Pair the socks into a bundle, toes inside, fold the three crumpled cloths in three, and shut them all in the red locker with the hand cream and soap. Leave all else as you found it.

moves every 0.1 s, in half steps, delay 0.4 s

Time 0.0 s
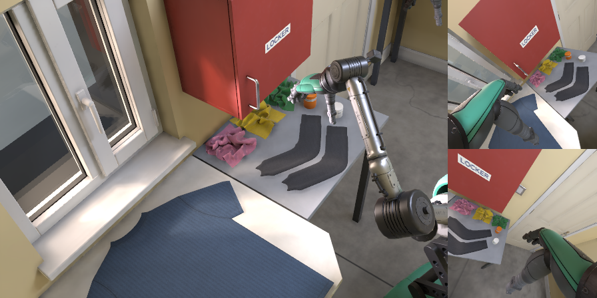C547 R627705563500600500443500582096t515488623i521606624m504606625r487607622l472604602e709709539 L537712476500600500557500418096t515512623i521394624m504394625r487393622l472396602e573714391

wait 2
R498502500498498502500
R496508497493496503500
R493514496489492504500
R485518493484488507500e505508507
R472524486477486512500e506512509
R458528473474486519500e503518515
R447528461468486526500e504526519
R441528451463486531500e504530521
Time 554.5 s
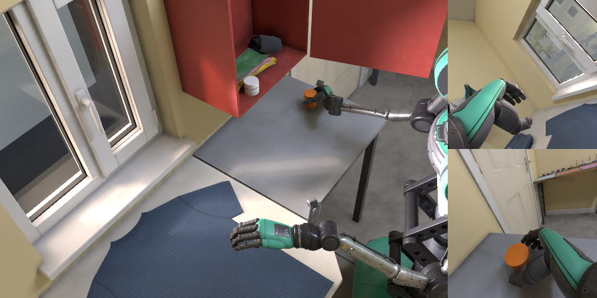C547 R558841631437561548560500580073t515504624i521592625m504592625r487592621l473592608e646797548 L484768414424564503564577497040t515480624i521426625m504426625r488426621l473423609e610793388

Rt499500500i500499500m499498500
Rt500498500i500495500m499495500r500495500l500495500
Ri500496500m500495500
Rm500495500
Rt500507500m501500500
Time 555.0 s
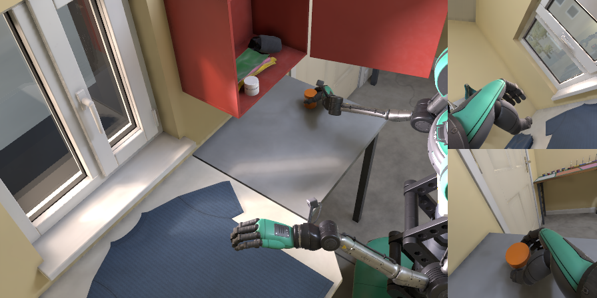C547 R558841631437561548560500580059t515512625i521585625m504588625r487586621l473588609e646797548 L484768414424564503564577497040t515480624i521426625m504426625r488426621l473423609e610793388

Rt500501500m500498500
Rm500499500
Rt500507499i500495499m500496499
Rt500502500i501500500m500499500
Rt500505500i500496500m500495500r500495500l500495500
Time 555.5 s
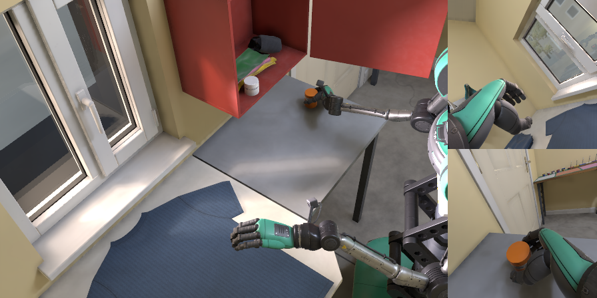C547 R558841631437561548560500580055t515511625i521581625m504582625r488582621l473583609e646797548 L484768414424564503564577497040t515480624i521426625m504426625r488426621l473423609e610793388

Rt500505500m500499500r500493500l500493500
Rt501515498i499492499m500497499
Rt502523496i500489499m500495499
Rt502523495i500489498m500494499
Rt501523495i500487498m500492499r500497500l500498500
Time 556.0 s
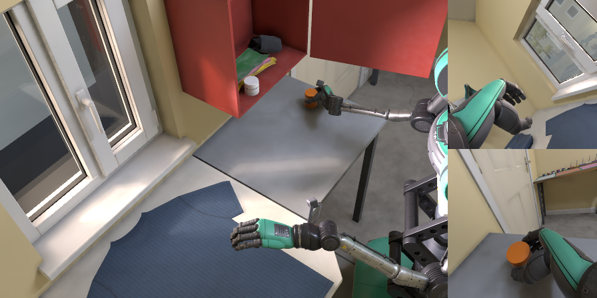C547 R558841631437561548560500580050t515513625i521579625m504579625r488579622l473581609e646797548 L484768414424564503564577497040t515480624i521426625m504426625r488426621l473423609e610793388

Ri499486498
Rr500496499
Rt501522496
R500496500t501521496
R500492500t501520496i500487498
R500486498t501519497i500488499m500493499
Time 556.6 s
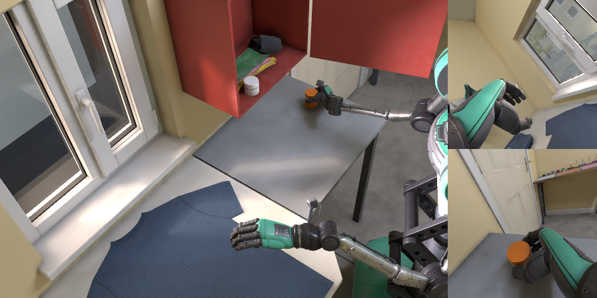C547 R558841631437561548560499580047t515516624i521578625m504579625r487575622l473575609e646797548 L485768414424564503564577497040t515480624i521426625m504426625r488426621l473423609e610793388

R499480494t500518497i500489498r500498500
R500478492500498500500t500517497
R498476491t500516498i500490499m501494499
R497474487500496500500i500491499m501495499
R493474476500496500500e511502498
R487476463500494500500m500495499
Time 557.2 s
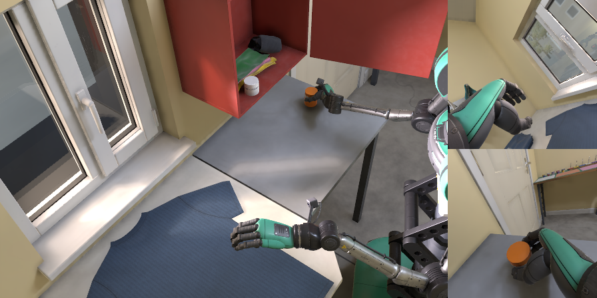C547 R558838631437561548560500580047t515516624i521577626m504579625r487575621l473575609e647798547 L484768414424564503564577497040t515480624i521426625m504426625r488426621l473423609e610793388

R481474453500492500500
R479476453500492500500
R482480460500494500500
R488488471
Rt501515498i500492499r501498500
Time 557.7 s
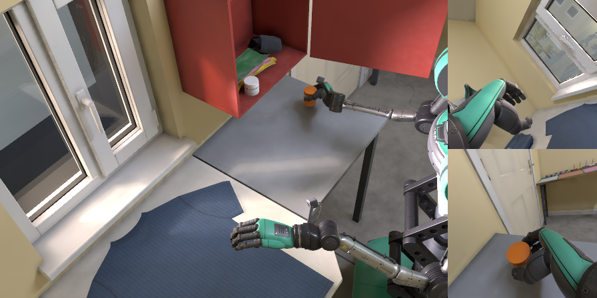C547 R556831624435562545556500583048t514515625i521577626m504579625r487575622l473575609e649798546 L484768414424564503564577497040t515480624i521426625m504426625r488426621l473423609e610793388

hold
hold
R493490482500496500500t502520496i499490498m500494498e506498511
R485484464500494500500t502522496i499488498m500493498r500497499e509496518
R476476446500492500500t502524495e503500505
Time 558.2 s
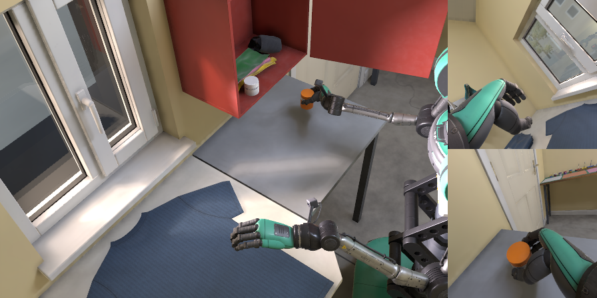C547 R552828616433562542553500585048t514515625i521577626m504579625r487575622l473575609e649799542 L484768414424564503564577497040t515480624i521426625m504426625r488426621l473423609e610793388

R470470435500490500500e496504489
R468462426500488500500i500487498e495504487
R469456422500488500500e495498505
R471456423500488500500e493496507
R472454427500486500500e491500496
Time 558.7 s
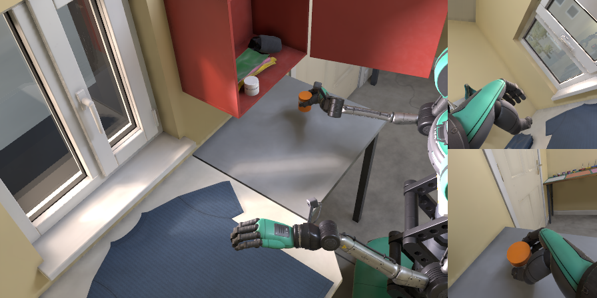C547 R548824608432562539549500587047t515516624i521577625m504579625r487575621l473575609e650799544 L485768414424564503564577497040t515480624i521426625m504426625r488426621l473423609e610793388

R475450432500486500500e488502487
R479444434500486500500e487500493
R479438434500484502500e485496503
R482432437500484502500e482494517
R485430444500486500500e477492514
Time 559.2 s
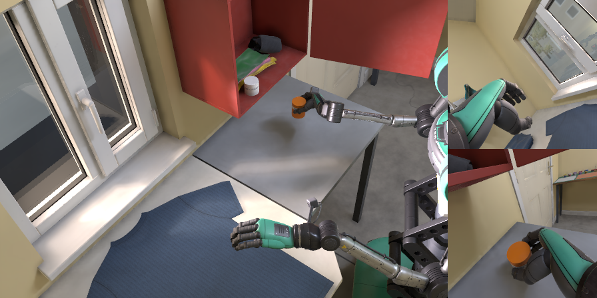C547 R540813587428562531539499592047t515516624i521577626m504579625r487575621l473575609e648799543 L484768414424564503564577497040t515480624i521426625m504426625r488426621l473423609e610793388

R487428454500488500500e473494505
R489426465500488500500e469494500
R493428472500490500500e467494500
R495424476500492500500e464490499
R496424481500494500500e460488498
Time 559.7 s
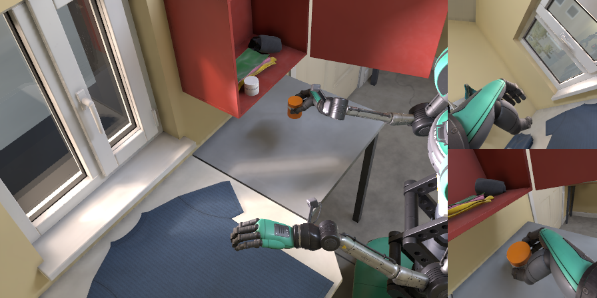C547 R534795571424561521527500596047t515516624i521577626m504579625r487575621l473575609e644798544 L484768414424564503564577497040t515480624i521426625m504426625r488426621l473423609e610793388

R497426485500494500500e459486500
R496428489e456480514
R493428494500496500500e453474519
R490428500500496500500e452470525
R487428505500496500500e451468521
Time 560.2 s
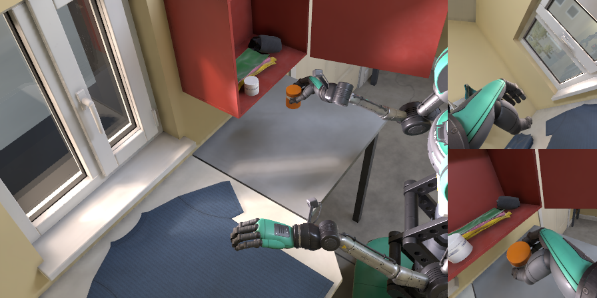C547 R532775564423561515519499598047t515516624i521577626m504579625r487575621l473575609e634796544 L484768414423564503564577497040t515480624i521426625m504426625r488426621l473423609e610793388

R484432509500496500500e453468513
R482448511
R479464514500498500500
R474482517
R471494523
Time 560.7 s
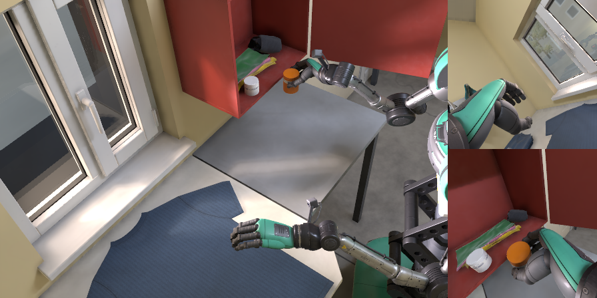C547 R530756563422562512515499599047t515516624i521577626m504579625r487575621l473575609e622789549 L484768414424564503564577497040t515480624i521426625m504426625r488426621l473423609e610793388

R464502527
R459504532500500502500
R456506534
R459504532
R466502526e488484510
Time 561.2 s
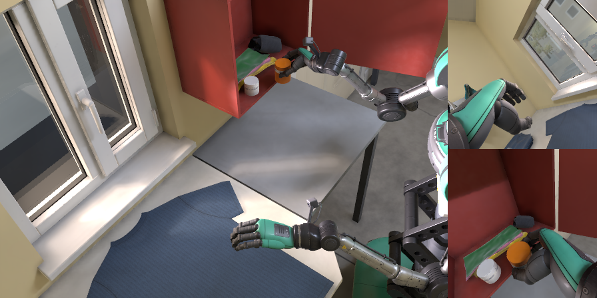C547 R523750568422562511514499599047t515516624i521577626m504579625r487575621l473575609e614783550 L484768414424564503564577497040t515480624i521426625m504426625r488426621l473423609e610793388

R476502520
R487502512
hold
hold
hold
